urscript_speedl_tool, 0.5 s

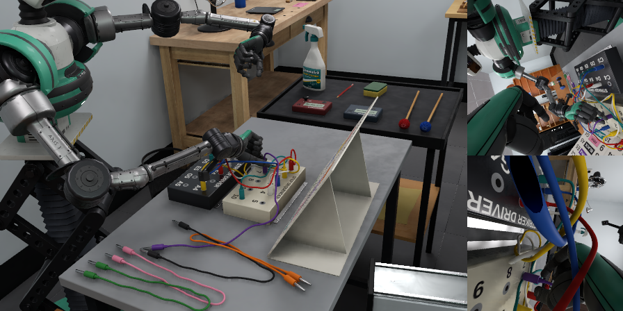R 42 665 1240, 78 60 18, -22 -1 98, 7, tips 15 31 124, 15 63 125, 7 44 74, -10 40 66, -22 39 59. L 26 476 1451, 24 43 -87, 96 1 27, 8, tips 15 -30 124, 15 -63 125, 6 -43 74, -10 -40 66, -22 -39 59. Base. Camera 1550, -3 46 89, 100 7 0

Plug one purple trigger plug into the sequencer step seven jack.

speedl(in_tool([0.006, -0.002, 0.005, 0.03, 0.01, -0.02]), a=5) # right
rq_move(236) # right
set_thumb([0.000, 0.000, 0.000]) # right
set_index([0.000, 0.000, 0.000]) # right
set_middle([0.000, 0.000, 0.000]) # right
set_ring([0.000, 0.000, 0.000]) # right
set_little([0.000, 0.000, 0.000]) # right
speedl(in_tool([0.000, 0.000, 0.000, 0.00, 0.00, 0.00]), a=5) # left
rq_move(232) # left
set_thumb([0.000, 0.000, 0.000]) # left
set_index([0.000, 0.000, 0.000]) # left
set_middle([0.000, 0.000, 0.000]) # left
set_ring([0.000, 0.000, 0.000]) # left
set_little([0.000, 0.000, 0.000]) # left
set_base([0.000, 0.000, 0.000])
